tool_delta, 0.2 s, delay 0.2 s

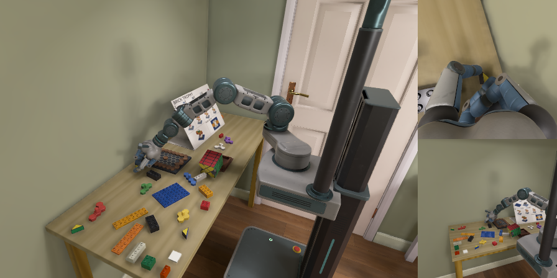R -320 678 977, -64 76 -9, -14 0 99, 36, tips 0 -28 158, -23 0 97, 0 27 157, 14 0 131. Base. Camera 701, 2 47 88, 100 -4 0

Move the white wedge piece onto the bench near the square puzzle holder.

R500500500500500500497t500502500i499500501m500499500r503500498 B500500500
